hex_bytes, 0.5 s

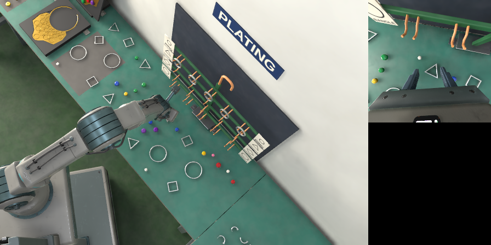R 63 1436 503, 18 94 29, 85 0 -53, 55. Base. Camera 1485, 9 95 30, 100 -9 0

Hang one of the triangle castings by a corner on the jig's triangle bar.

78781F9327F980C80D80A800800800
